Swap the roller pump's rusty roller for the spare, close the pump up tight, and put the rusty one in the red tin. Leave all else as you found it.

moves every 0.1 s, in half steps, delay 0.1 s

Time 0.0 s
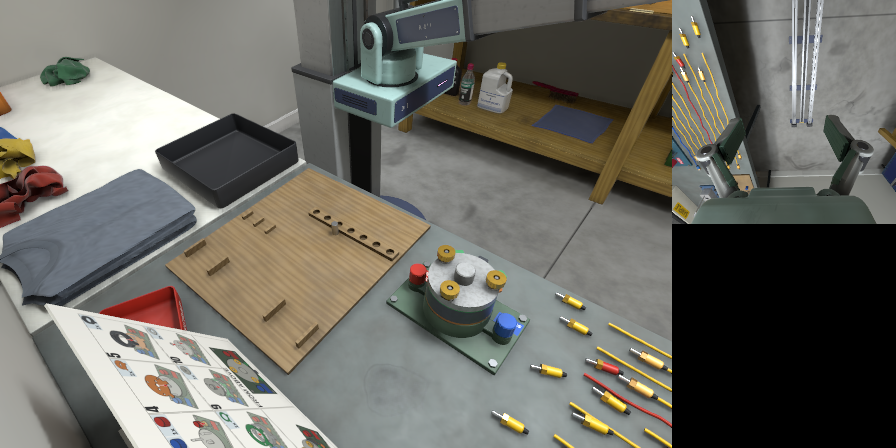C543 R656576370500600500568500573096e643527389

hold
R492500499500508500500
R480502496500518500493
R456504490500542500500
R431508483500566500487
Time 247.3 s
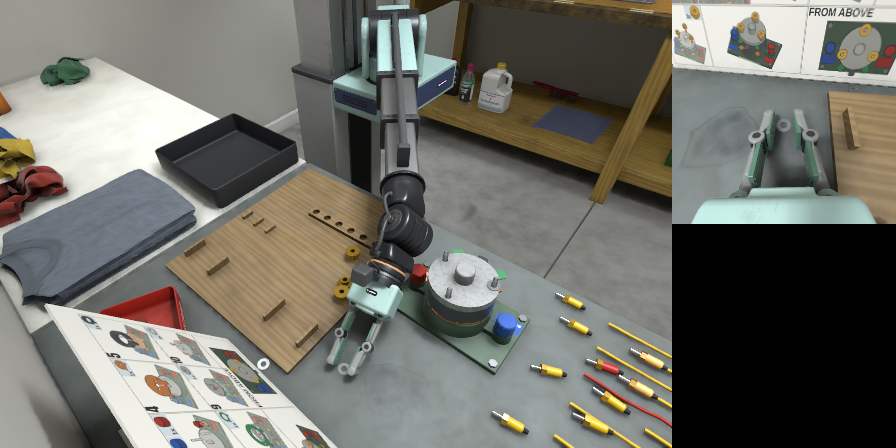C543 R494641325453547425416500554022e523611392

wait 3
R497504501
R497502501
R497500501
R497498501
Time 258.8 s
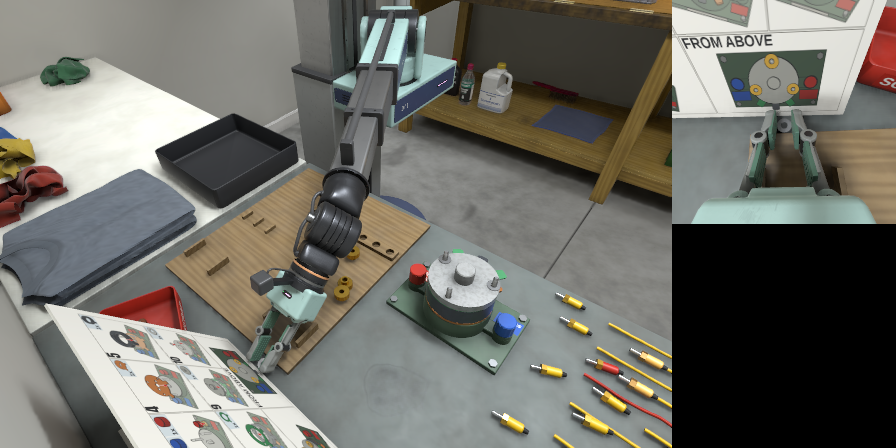C543 R462641327448562442426500567019e497604385

hold
hold
hold
hold
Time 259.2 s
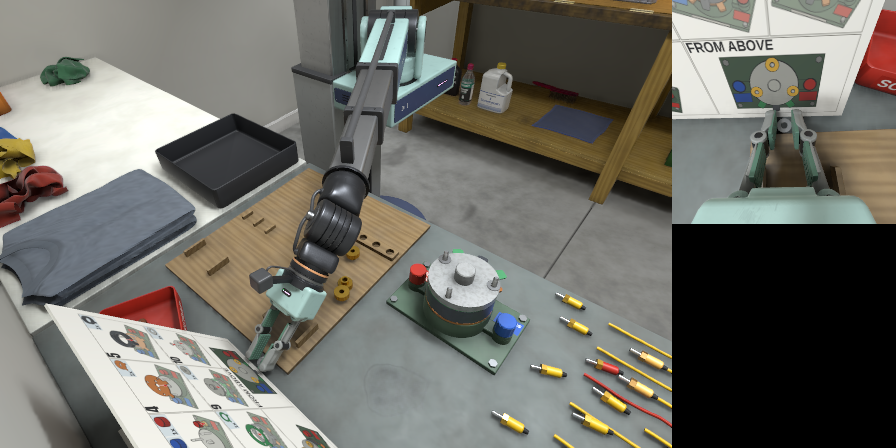C543 R462640327448562442426500567019e497603385

R500492500
R500482500
R500470500
R500460500
R500446500
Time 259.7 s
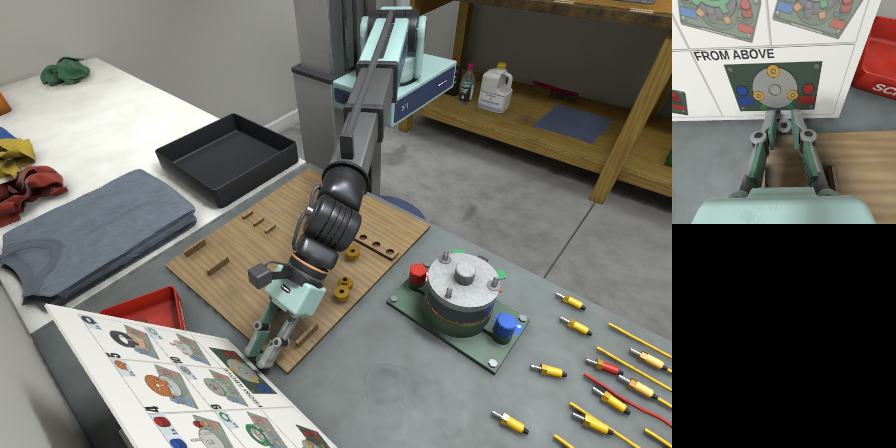C543 R462637327448562442426500567019e497601385

R500432500
R500420500
R501412498
R503410499
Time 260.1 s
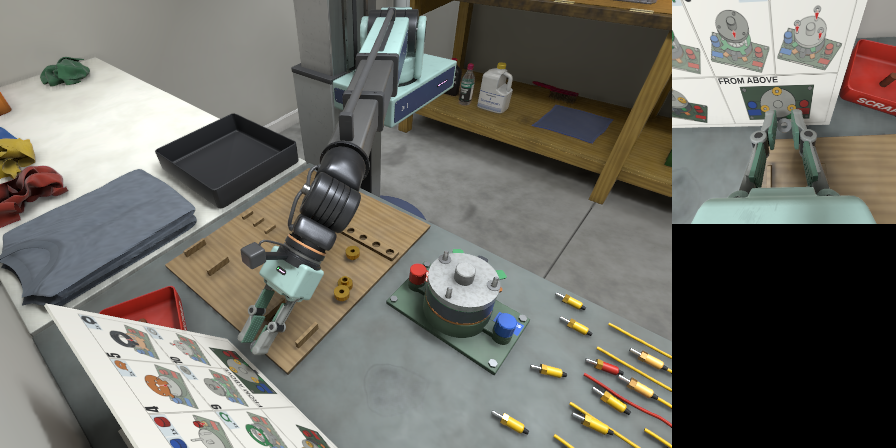C543 R462625327448562442426500567019e497592385

R511410500
R531422505
R554436511
R577462514
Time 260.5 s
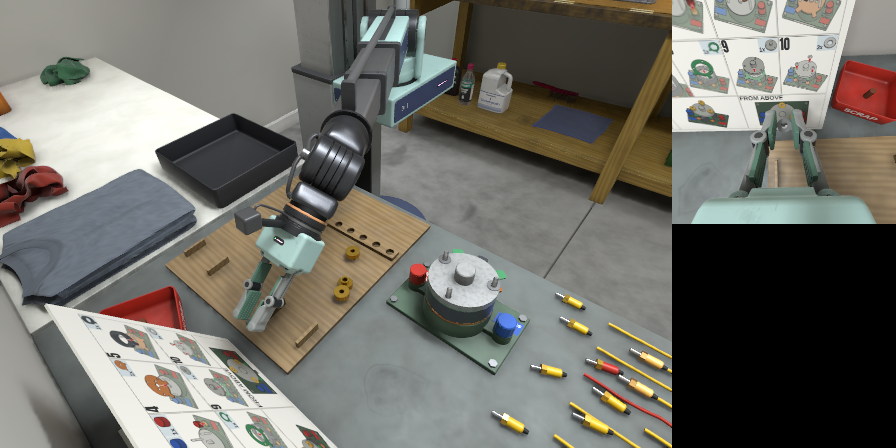C543 R465611328448562442426500567019e499579385

R591482516
R598496516
R602500516
R601500518
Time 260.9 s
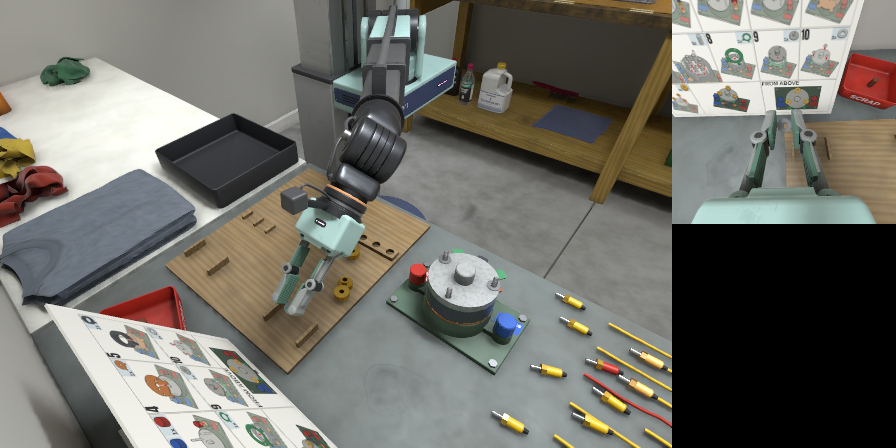C543 R482607331448562442426500567019e515575388

R601500518
R601500518500502500500
R602500516
R602502516
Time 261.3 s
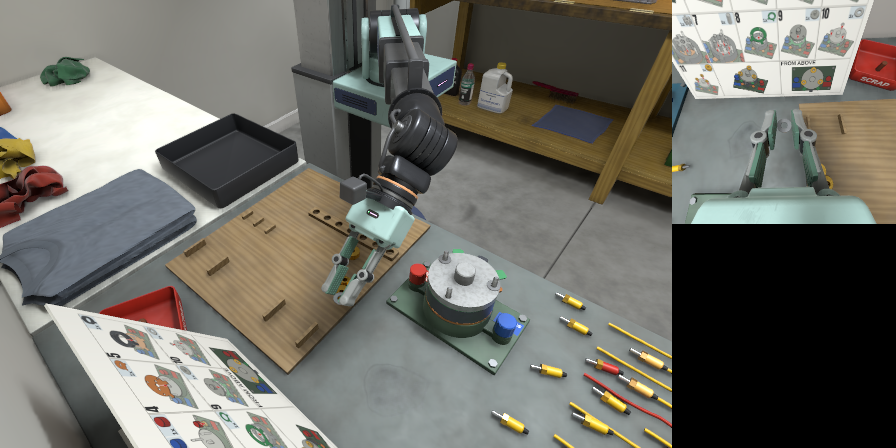C543 R497607333447562442426500567019e526575391

R601502518
R601502518
R601500518
R602500516
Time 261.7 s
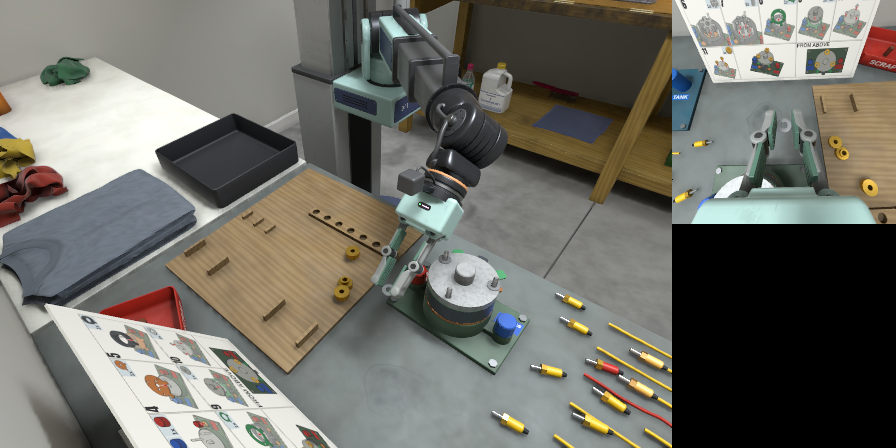C543 R514608336447562442426500568019e541575394

R599502517
R588508514
R573516512
R547522507
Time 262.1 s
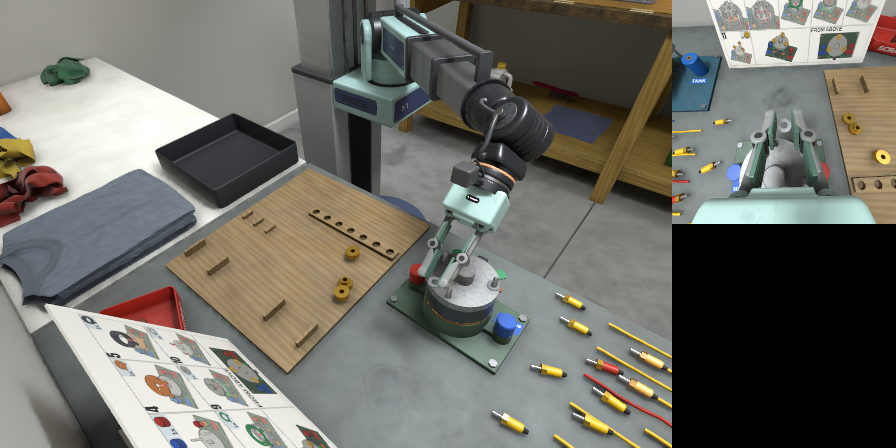C543 R530608339447562442426500568019e555575396

R524522504
R508516501
hold
hold
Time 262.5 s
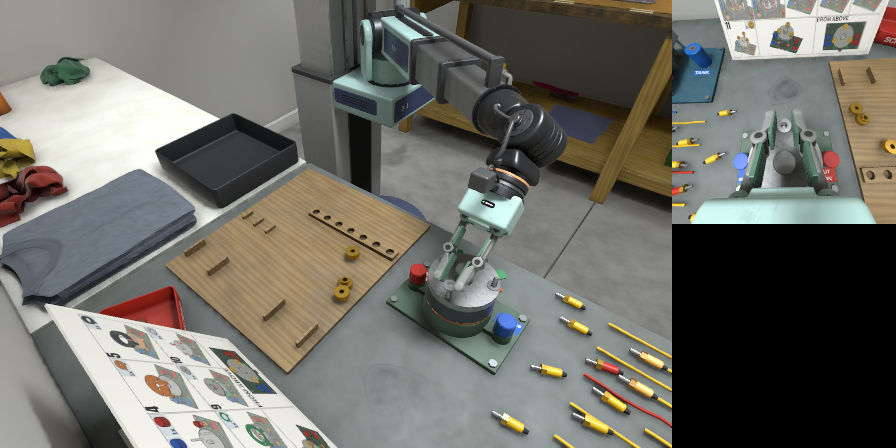C543 R534611340447562442426500568019e561578397

hold
R500504500
R500508500
R500510500500502500500
R500508500
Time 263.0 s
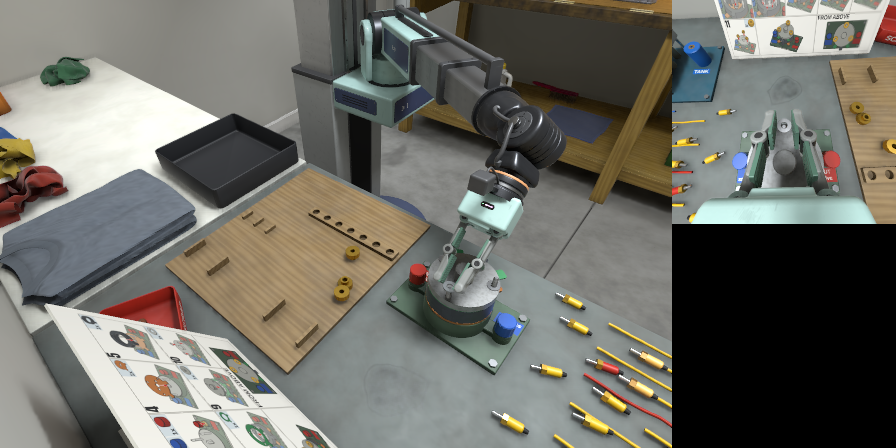C543 R534612340447562442426500568019e561579397

R501508498
R500512500
R500516500
R500518500
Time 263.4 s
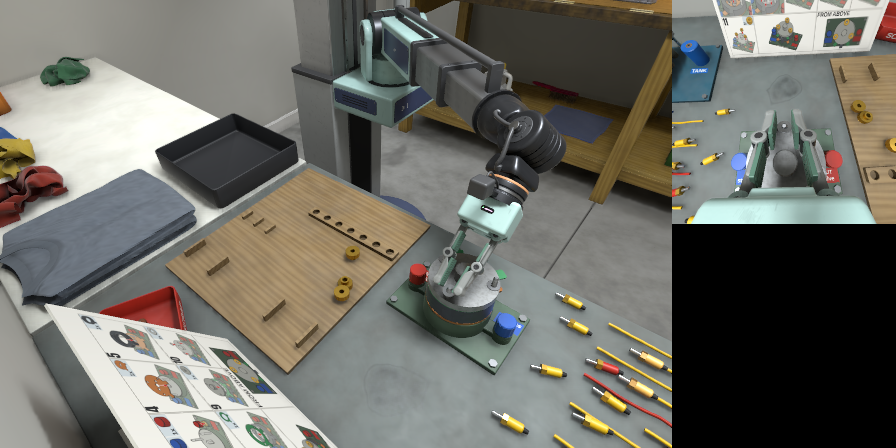C543 R534614340447562443427500568019e561580397

R500518500
R500518500
R500514500
R500508500500500500505
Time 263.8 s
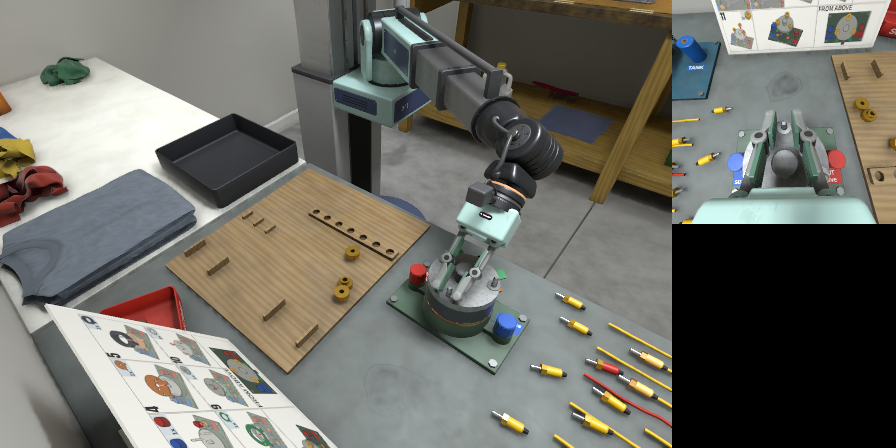C543 R534617340446562443427500568019e561583397

hold
hold
hold
hold
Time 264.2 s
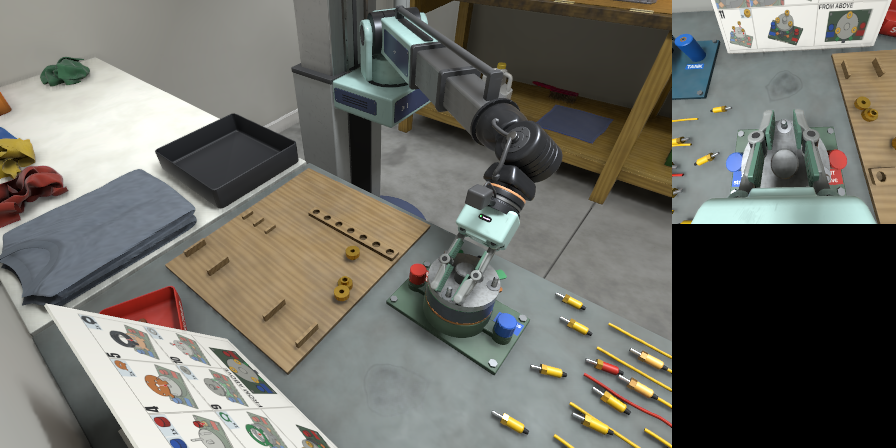C543 R534618340446562443427500568024e561584397

hold
R500488500
R500476500
R500460500
R497452503503500497503
R482450521511500490503
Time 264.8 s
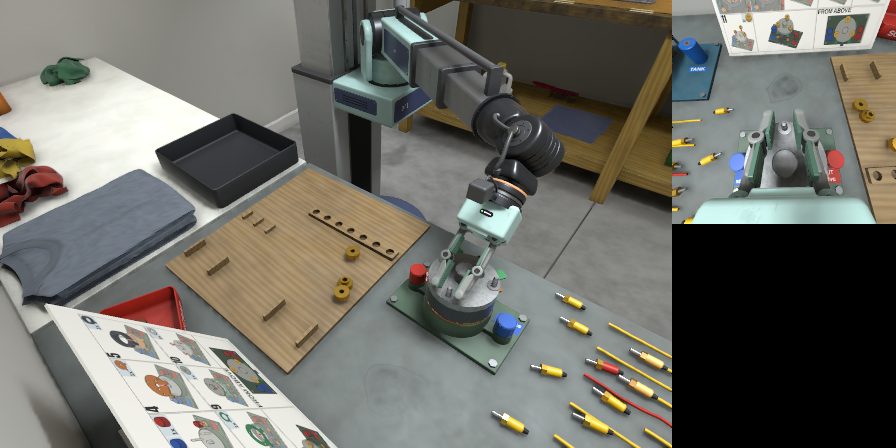C543 R534614340447562443427500568024e561581397

R461454544519500482505
R437468575526502474500
R418480598531502470503
R408492611534502467500
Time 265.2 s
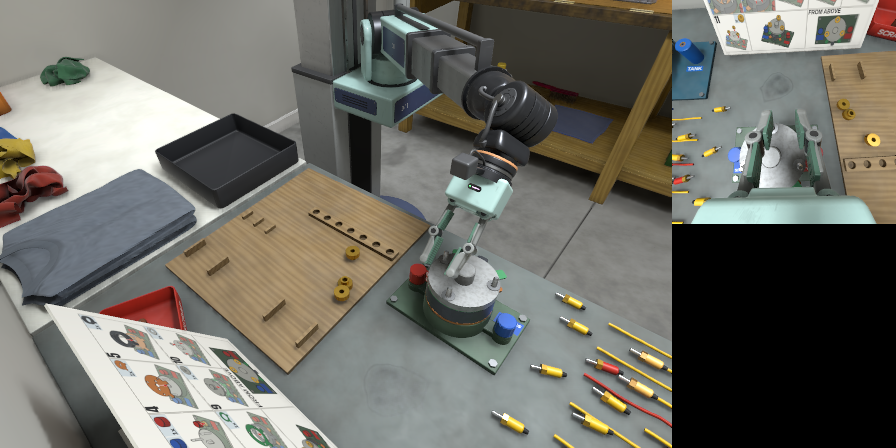C543 R529607346452571449427500569029e554570399

R404498615535502465503
R406510612537502464500
R411524605538502462503
R422548590540502463500
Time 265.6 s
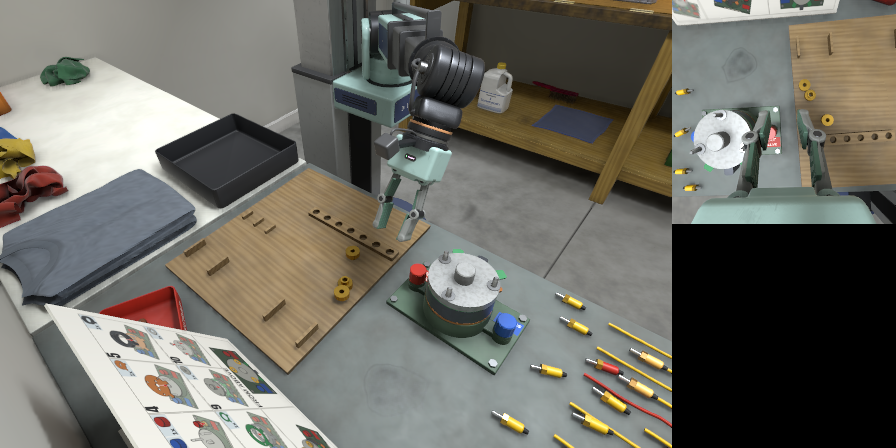C543 R514606364467588465428501570035e533561409

R435570574540504463503
R451592553539504465500
R466600533536504468500
R481588518528502475500
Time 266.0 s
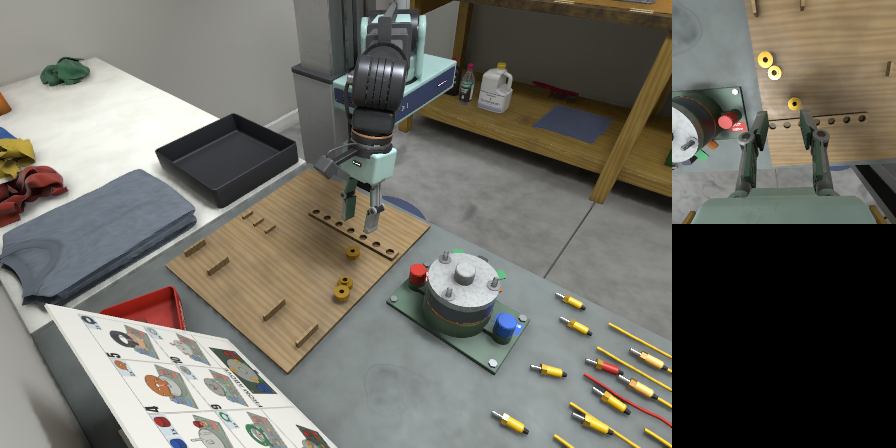C543 R502616378487598486429501571041e513565410

R491566507521502483500
R497536503
R497518501504500495500
hold
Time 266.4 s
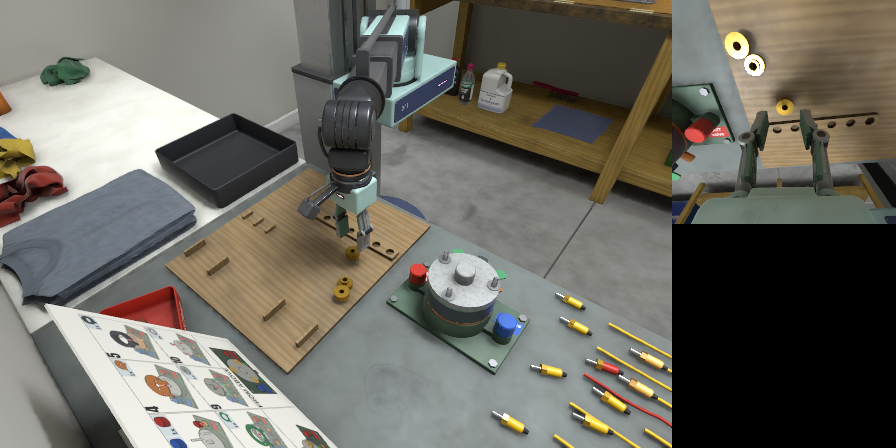C543 R499629380499600500430499572041e505575404

hold
hold
R500508500
R500518500
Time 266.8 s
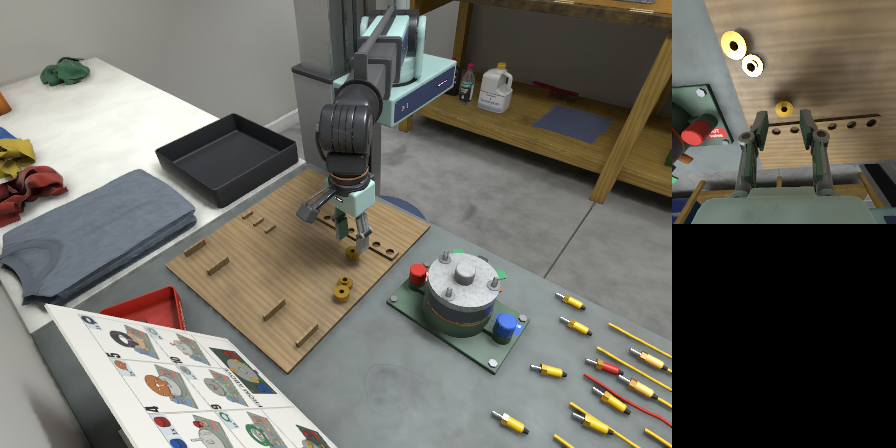C543 R499630380500600500430500571041e504575404

R500530500
R500534500
R500532500
R500526500
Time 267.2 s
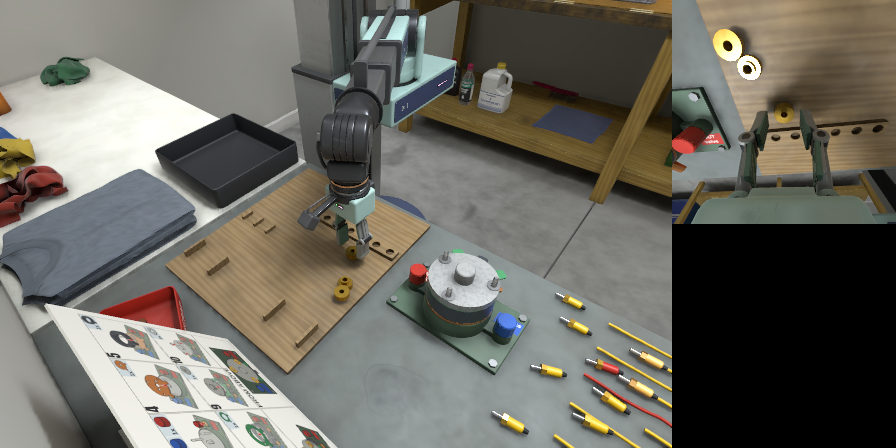C543 R499634380500600500430500571041e504579404

R500516500
R500510500
hold
hold
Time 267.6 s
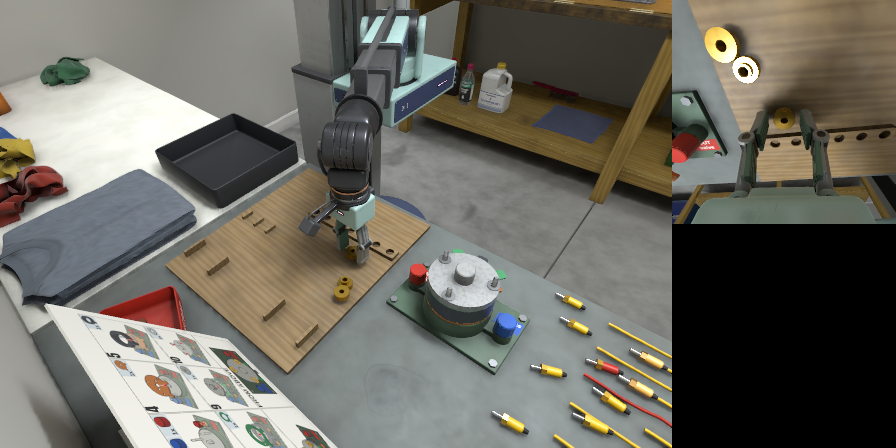C543 R499637380500600500430500571041e504582404

R500500500500500500477
hold
hold
hold
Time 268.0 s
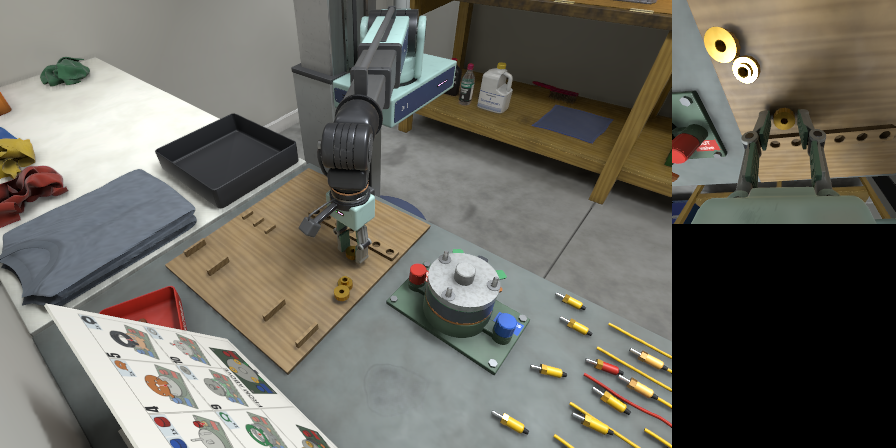C543 R499637380500600500430500571027e504582404

hold
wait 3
R500486500
R500470500
R500446500
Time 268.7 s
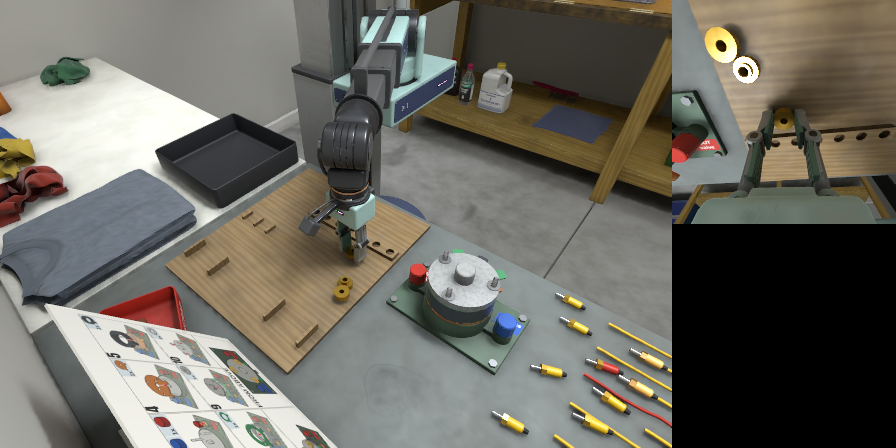C543 R499636380500600500430500571027e504581404

R501426498
R510398491500502500500
R525380483
R551378463500504500500
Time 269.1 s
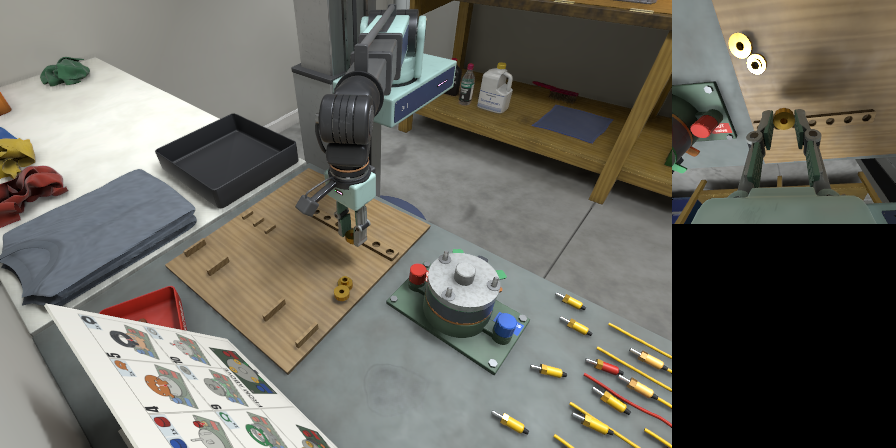C543 R500623379500600500430500572027e505572404

R575392448
R600424430
R616452419500502500500
R625478413500502500500
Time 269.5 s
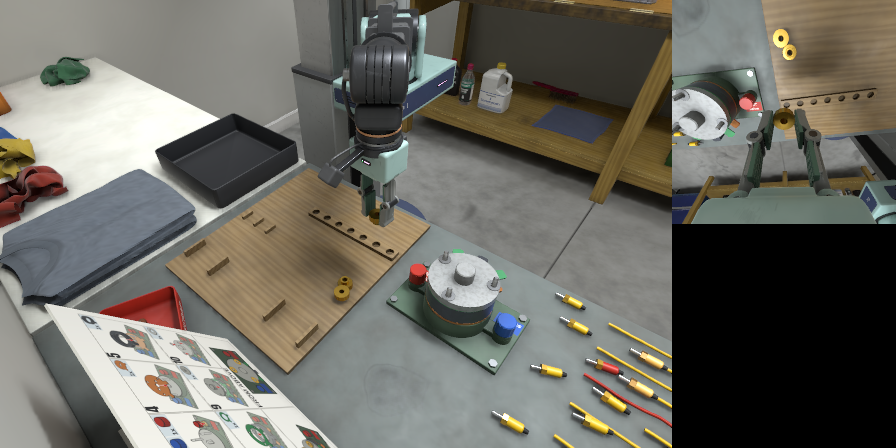C543 R513606371500600500431500573027e514556396

R627492409
R629498410500502500500
R626502411
R622508416500504500500
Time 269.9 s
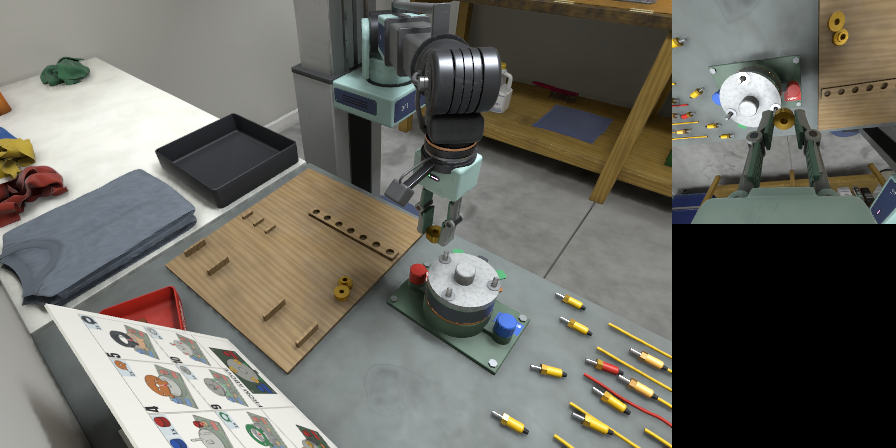C543 R534604355499600501432499574027e532553381

R610516423
R579526445
R546532470
R518524488
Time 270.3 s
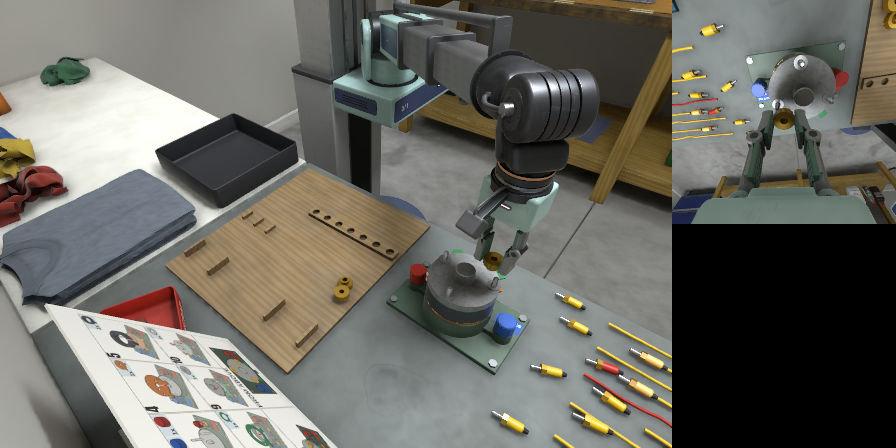C543 R551607344499600501434499575027e549555368

hold
hold
hold
R500506500
R499512502
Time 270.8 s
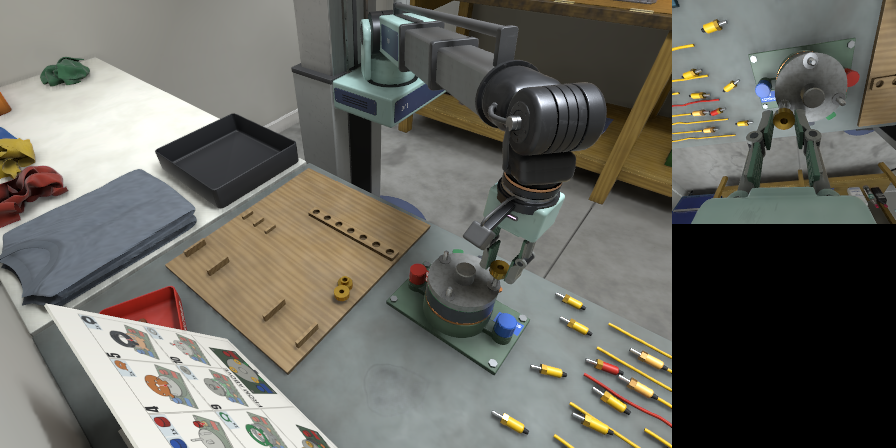C543 R552610343499600501434499575027e551557367

R499516502
R499518502
R500520500
R500522500500508500500
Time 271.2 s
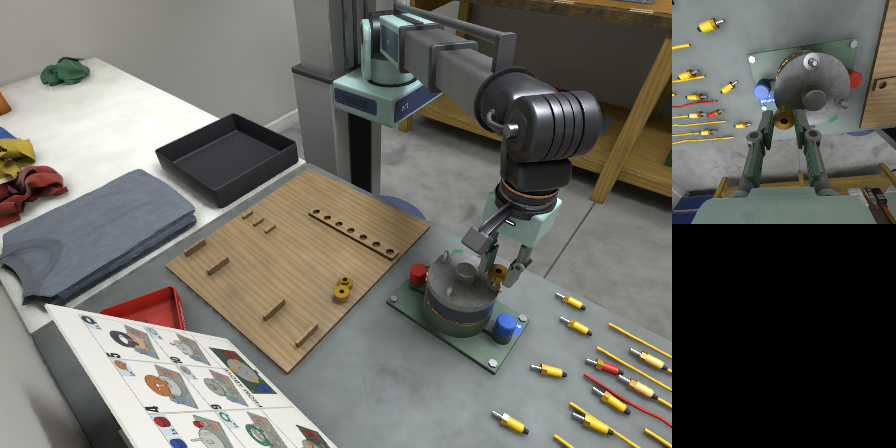C543 R552612343499600501434499575027e551559367

R500516500500546500500
R500508500498590499500
R500504500498624499500
R500504500498640499500
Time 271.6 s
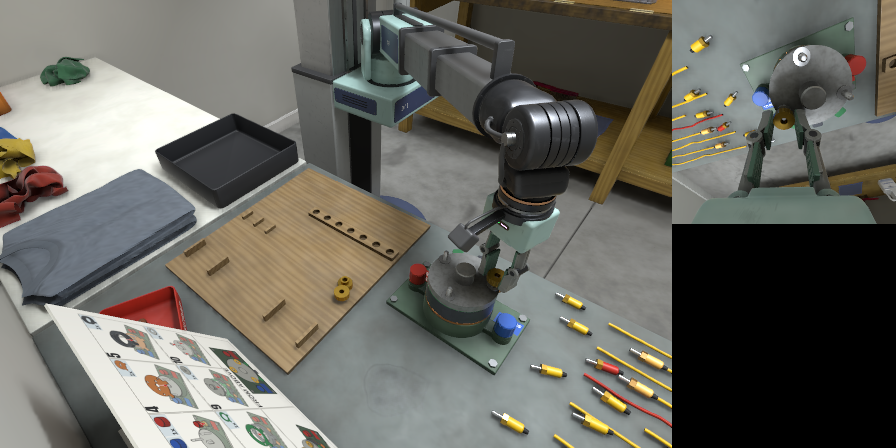C543 R552614343500600501458499591027e551562367

R500504500500644500500
R500504500500646500500
R500504500499646502500
R500504500499646502500
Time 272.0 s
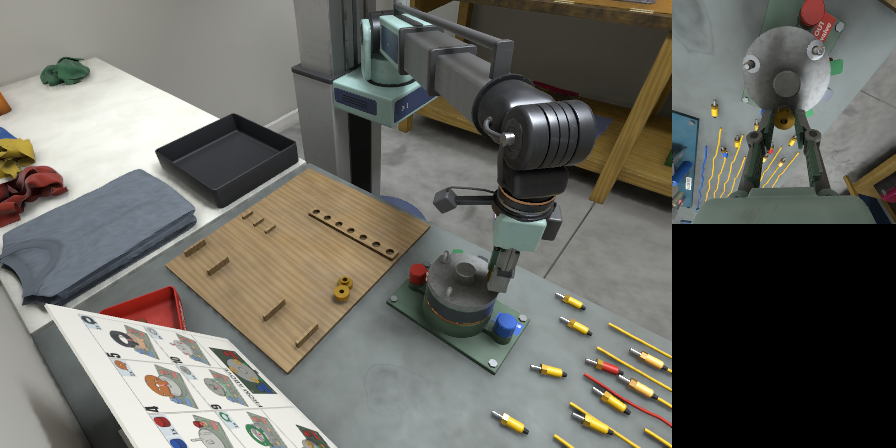C543 R552614343500600500538500592027e550562367

R500504500499644502500
R500504500500644500500
R500504500500644500500
R500504500500646500500
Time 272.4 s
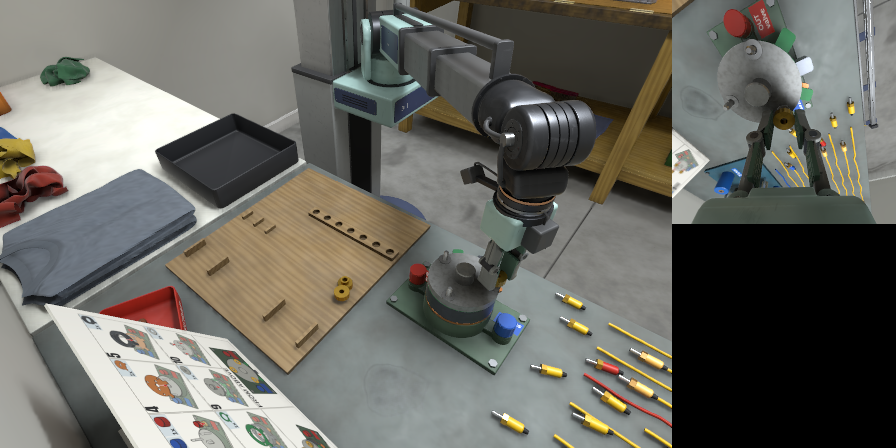C543 R552614343500600500594500534027e550562367

R500504500499646502500
R500504500499646502500
R500504500499646502500
R500504500500644500500
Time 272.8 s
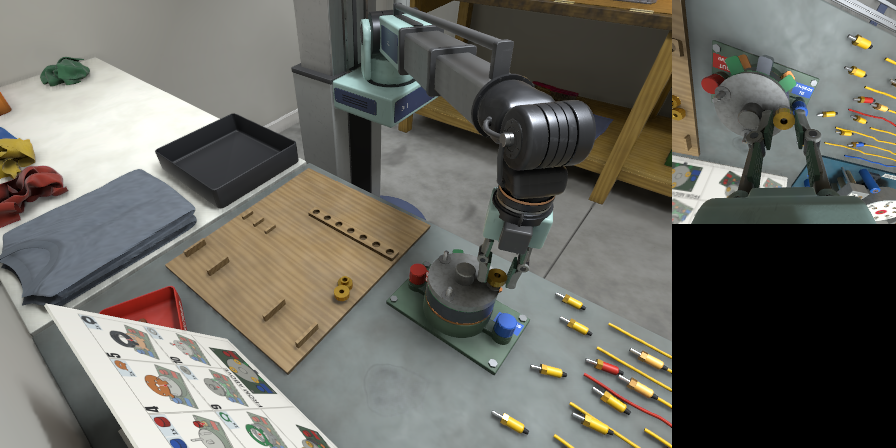C543 R552614343500600500589500454027e550562367

R500504500500644500500
R500502500500644500500
R500502500500646500500
R500502500500646500500
